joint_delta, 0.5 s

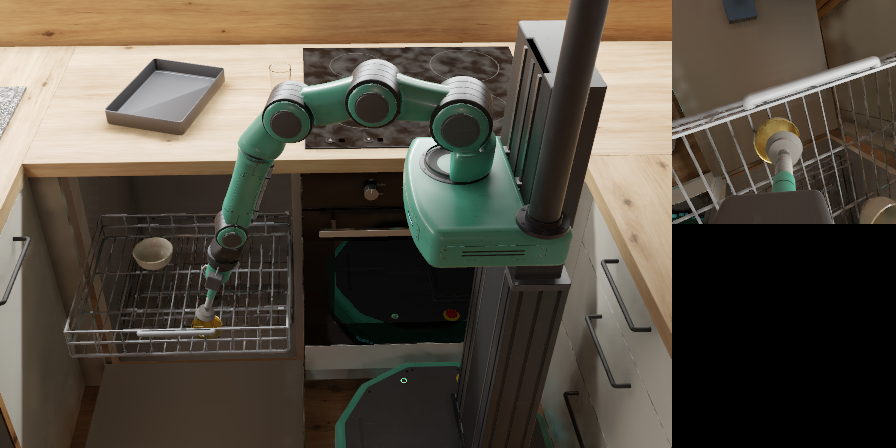R joints 11 80 16 66 -16 1 -73, 570 -96 59, 29 -6 -96, 94 -19 29, 40. Torso joints 751. Camera 341 1232 1373, -4 -78 -62, -100 4 1

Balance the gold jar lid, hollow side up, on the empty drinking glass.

R511662374458551501450500
